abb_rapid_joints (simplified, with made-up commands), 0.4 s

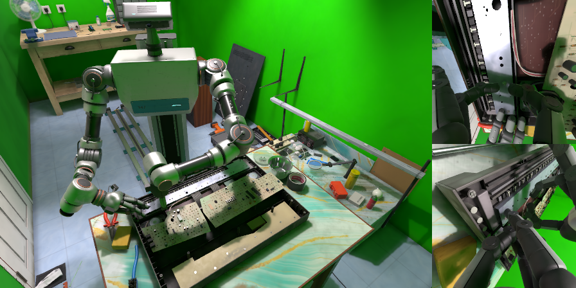R joints 16 16 -8 90 -111 91 94, 512 -105 65, 3 78 -62, -20 61 76, 0, tips 0 26 136, 23 9 155, 0 33 156, -23 9 155. L joints 67 13 -83 83 -106 89 82, 471 -15 63, -11 -3 -99, 97 23 -12, 12, tips 0 16 128, 23 -101 131, 0 -14 130, -23 -102 129. Torso joints 649. Base. Camera 1162 116 882, -79 11 -61, 13 99 0
T_ROB_R: MoveAbsJ [15.8,16.3,-7.8,90.1,-111.2,91.1,94.1], v10, fine, tool0;
T_ROB_R: g_MoveTo 0.0;
T_ROB_R: Set_thumb [0.0,25.6,135.6];
T_ROB_R: Set_index [23.0,8.9,155.4];
T_ROB_R: Set_middle [0.0,33.5,155.9];
T_ROB_R: Set_ring [-23.0,9.1,155.2];
T_ROB_L: MoveAbsJ [66.9,12.7,-83.2,82.6,-105.7,89.4,82.1], v10, fine, tool0;
T_ROB_L: g_MoveTo 12.4;
T_ROB_L: Set_thumb [0.0,15.7,128.5];
T_ROB_L: Set_index [23.0,-100.8,130.8];
T_ROB_L: Set_middle [0.0,-14.4,130.3];
T_ROB_L: Set_ring [-23.0,-102.0,129.3];
Set_torso [649.3];
Set_base [0.0,0.0,0.0];

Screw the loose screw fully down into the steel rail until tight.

T_ROB_R: MoveAbsJ [15.7,16.3,-8.0,90.0,-111.7,90.8,93.6], v10, fine, tool0;
T_ROB_R: Set_thumb [0.0,30.6,131.5];
T_ROB_R: Set_index [23.0,-6.6,150.1];
T_ROB_R: Set_middle [0.0,22.6,155.1];
T_ROB_R: Set_ring [-23.0,9.0,155.2];
T_ROB_L: MoveAbsJ [62.8,15.4,-78.5,87.3,-111.1,87.9,128.8], v50, fine, tool0;
T_ROB_L: g_MoveTo 13.2;
T_ROB_L: Set_thumb [0.0,16.0,128.6];
T_ROB_L: Set_index [23.0,-103.1,128.6];
T_ROB_L: Set_middle [0.0,-14.5,130.2];
T_ROB_L: Set_ring [-23.0,-102.3,129.1];
Set_base [-0.1,-0.1,0.0];
